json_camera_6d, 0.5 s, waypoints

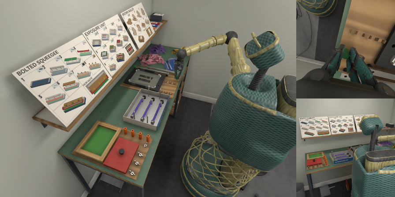R 284 -218 1540, -2 74 68, -94 -25 24, 17. Camera 937, 2 -74 -68
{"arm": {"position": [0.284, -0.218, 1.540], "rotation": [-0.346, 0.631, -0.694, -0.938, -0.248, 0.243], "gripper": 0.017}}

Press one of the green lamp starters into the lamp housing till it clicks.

{"arm": {"position": [0.146, -0.193, 1.407], "rotation": [-0.345, 0.633, -0.694, -0.939, -0.246, 0.242], "gripper": 0.000}}
